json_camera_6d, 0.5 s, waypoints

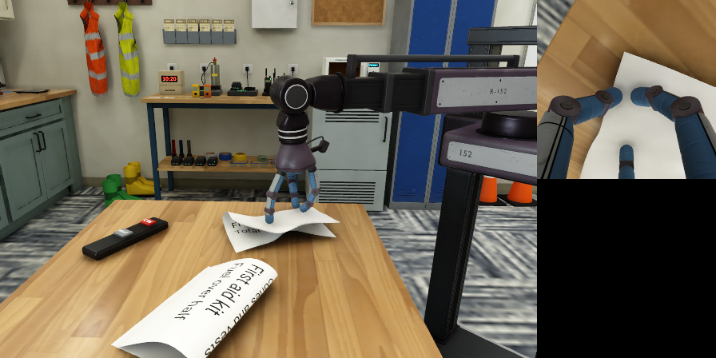R 63 58 880, 8 93 37, 15 36 -92, 54, tips 0 -14 147, 12 7 146, -68 39 147. Camera 1260, 1 -95 -31
{"arm": {"position": [0.063, 0.058, 0.880], "rotation": [0.985, -0.131, 0.113, 0.153, 0.356, -0.922], "gripper": 0.054, "thumb": [0.000, -0.014, 0.147], "index": [0.012, 0.007, 0.146], "middle": [-0.068, 0.039, 0.147]}}

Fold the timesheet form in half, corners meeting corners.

{"arm": {"position": [0.058, 0.042, 0.869], "rotation": [0.937, -0.351, -0.001, 0.181, 0.487, -0.855], "gripper": 0.055, "thumb": [0.000, -0.013, 0.147], "index": [0.012, 0.007, 0.147], "middle": [-0.067, 0.039, 0.147]}}
